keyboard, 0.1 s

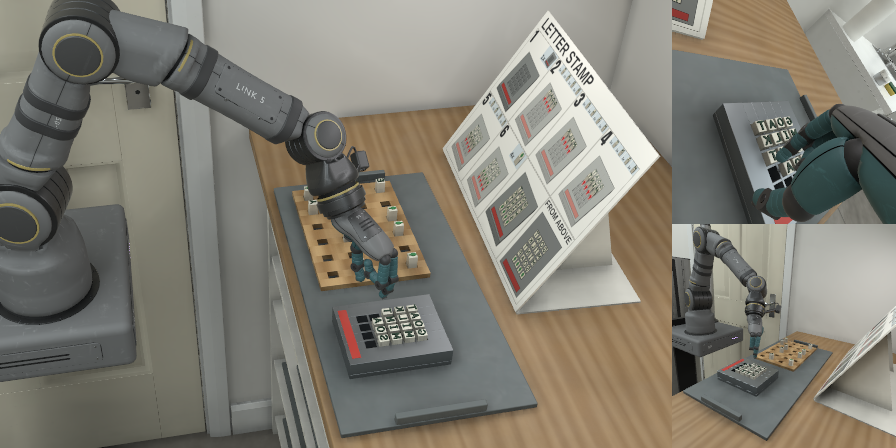R 74 839 918, 0 100 0, 69 0 -72, 19, tips 13 18 104, 13 61 106, 6 36 62. Base. Camera 913, 2 63 78, 100 -3 0

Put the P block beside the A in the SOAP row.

> a2 f2 w11 q7 x1
